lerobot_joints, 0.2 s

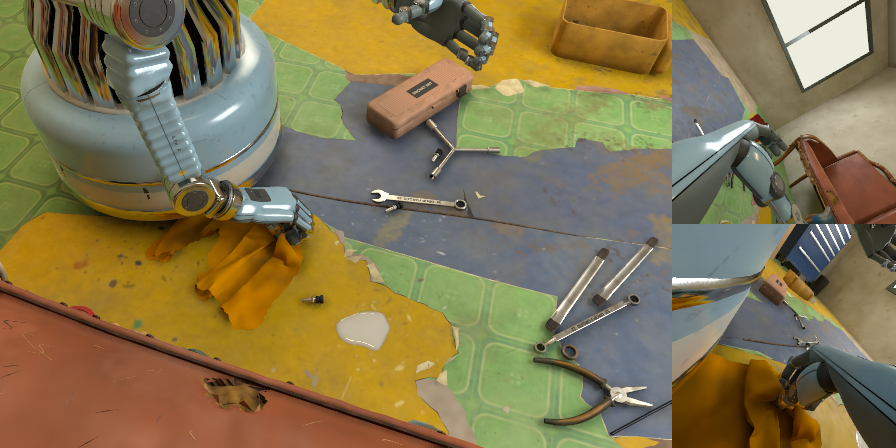R joints 31 16 -55 16 19 37 0, 315 -160 16, -2 -12 -99, 70 70 -10, 0, tips 16 85 124, 24 98 125, 6 99 126, -11 95 122, -28 98 106. L joints 30 34 -41 73 10 44 113, 528 21 379, -13 -98 17, -99 14 4, 108, tips 16 -23 126, 25 -155 127, 7 -155 127, -11 -156 122, -28 -156 103. Torso joints 23. Camera 602 -731 836, -18 59 -78, 95 31 1
{"right_j1.pos": 30.7, "right_j2.pos": 16.2, "right_j3.pos": -55.2, "right_j4.pos": 16.1, "right_j5.pos": 19.0, "right_j6.pos": 37.1, "right_j7.pos": 0.5, "right_grip.pos": 0, "right_thumb_x.pos": 16.1, "right_thumb_y.pos": 84.7, "right_thumb_z.pos": 124.1, "right_index_x.pos": 24.4, "right_index_y.pos": 97.8, "right_index_z.pos": 125.3, "right_middle_x.pos": 6.4, "right_middle_y.pos": 98.6, "right_middle_z.pos": 126.2, "right_ring_x.pos": -11.1, "right_ring_y.pos": 95.1, "right_ring_z.pos": 122.4, "right_little_x.pos": -27.9, "right_little_y.pos": 97.8, "right_little_z.pos": 106.4, "left_j1.pos": 30.1, "left_j2.pos": 34.2, "left_j3.pos": -40.6, "left_j4.pos": 72.7, "left_j5.pos": 9.5, "left_j6.pos": 44.4, "left_j7.pos": 112.8, "left_grip.pos": 100, "left_thumb_x.pos": 16.1, "left_thumb_y.pos": -22.8, "left_thumb_z.pos": 126.3, "left_index_x.pos": 24.9, "left_index_y.pos": -155.2, "left_index_z.pos": 127.3, "left_middle_x.pos": 6.5, "left_middle_y.pos": -155.1, "left_middle_z.pos": 127.3, "left_ring_x.pos": -11.4, "left_ring_y.pos": -155.8, "left_ring_z.pos": 122.5, "left_little_x.pos": -28.0, "left_little_y.pos": -155.7, "left_little_z.pos": 103.1, "t1.pos": 23.2}

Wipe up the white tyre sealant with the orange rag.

{"right_j1.pos": 25.1, "right_j2.pos": 23.2, "right_j3.pos": -52.1, "right_j4.pos": 34.3, "right_j5.pos": 20.2, "right_j6.pos": 27.5, "right_j7.pos": -4.2, "right_grip.pos": 0, "right_thumb_x.pos": 18.1, "right_thumb_y.pos": 97.7, "right_thumb_z.pos": 118.1, "right_index_x.pos": 22.4, "right_index_y.pos": 86.9, "right_index_z.pos": 123.3, "right_middle_x.pos": 6.4, "right_middle_y.pos": 91.6, "right_middle_z.pos": 125.2, "right_ring_x.pos": -11.1, "right_ring_y.pos": 93.1, "right_ring_z.pos": 122.4, "right_little_x.pos": -28.0, "right_little_y.pos": 95.8, "right_little_z.pos": 106.4, "left_j1.pos": 30.1, "left_j2.pos": 34.2, "left_j3.pos": -40.6, "left_j4.pos": 72.8, "left_j5.pos": 9.6, "left_j6.pos": 44.4, "left_j7.pos": 112.8, "left_grip.pos": 100, "left_thumb_x.pos": 16.1, "left_thumb_y.pos": -22.8, "left_thumb_z.pos": 126.3, "left_index_x.pos": 24.9, "left_index_y.pos": -155.3, "left_index_z.pos": 127.3, "left_middle_x.pos": 6.5, "left_middle_y.pos": -155.1, "left_middle_z.pos": 127.3, "left_ring_x.pos": -11.4, "left_ring_y.pos": -155.8, "left_ring_z.pos": 122.5, "left_little_x.pos": -28.0, "left_little_y.pos": -155.7, "left_little_z.pos": 103.1, "t1.pos": 23.0}
